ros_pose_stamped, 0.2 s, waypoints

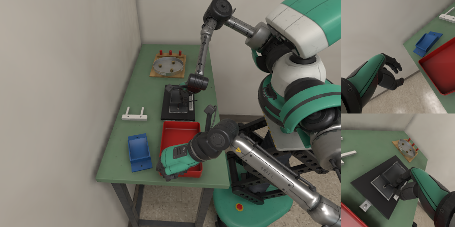R 443 -80 75, 0 -5 -100, 28 -96 5, 0, tips 15 39 124, 24 54 126, 7 53 126, -10 43 56, -22 41 51. L 464 332 168, 0 0 -100, -100 1 0, 21, tips 15 -29 124, 24 -65 125, 6 -64 125, -10 -40 66, -22 -39 60. Base. Camera 448 622 695, 6 -70 -71, -100 -7 -2
right_pose: {position: {x: 0.4428, y: -0.0796, z: 0.0754}, orientation: {x: 0.990, y: 0.139, z: -0.002, w: 0.026}}
right_gripper: {position: 0.0000}
right_thumb: {thumb_x: 0.0153, thumb_y: 0.0387, thumb_z: 0.1242}
right_index: {index_x: 0.0237, index_y: 0.0539, index_z: 0.1257}
right_middle: {middle_x: 0.0070, middle_y: 0.0532, middle_z: 0.1256}
right_ring: {ring_x: -0.0103, ring_y: 0.0430, ring_z: 0.0558}
right_little: {little_x: -0.0221, little_y: 0.0414, little_z: 0.0508}
left_pose: {position: {x: 0.4643, y: 0.3321, z: 0.1683}, orientation: {x: -0.704, y: 0.710, z: 0.002, w: 0.001}}
left_gripper: {position: 0.0209}
left_thumb: {thumb_x: 0.0151, thumb_y: -0.0286, thumb_z: 0.1243}
left_index: {index_x: 0.0238, index_y: -0.0646, index_z: 0.1252}
left_middle: {middle_x: 0.0058, middle_y: -0.0645, middle_z: 0.1254}
left_ring: {ring_x: -0.0097, ring_y: -0.0397, ring_z: 0.0659}
left_little: {little_x: -0.0217, little_y: -0.0387, little_z: 0.0599}
base: {forward: 0.0000, left: 0.0000, turn_left: 0.000}

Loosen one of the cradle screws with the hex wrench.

right_pose: {position: {x: 0.4442, y: -0.0839, z: 0.0750}, orientation: {x: 0.976, y: 0.215, z: 0.004, w: 0.028}}
right_thumb: {thumb_x: 0.0163, thumb_y: 0.0547, thumb_z: 0.1182}
right_index: {index_x: 0.0219, index_y: 0.0460, index_z: 0.1227}
right_middle: {middle_x: 0.0056, middle_y: 0.0446, middle_z: 0.1210}
right_ring: {ring_x: -0.0104, ring_y: 0.0432, ring_z: 0.0556}
right_little: {little_x: -0.0217, little_y: 0.0414, little_z: 0.0508}
left_pose: {position: {x: 0.4640, y: 0.3320, z: 0.1686}, orientation: {x: -0.704, y: 0.710, z: 0.002, w: 0.001}}
left_gripper: {position: 0.0208}
left_thumb: {thumb_x: 0.0153, thumb_y: -0.0287, thumb_z: 0.1243}
left_index: {index_x: 0.0238, index_y: -0.0639, index_z: 0.1252}
left_middle: {middle_x: 0.0058, middle_y: -0.0647, middle_z: 0.1255}
left_ring: {ring_x: -0.0097, ring_y: -0.0398, ring_z: 0.0658}
left_little: {little_x: -0.0216, little_y: -0.0387, little_z: 0.0598}
base: {forward: 0.0001, left: 0.0000, turn_left: 0.000}
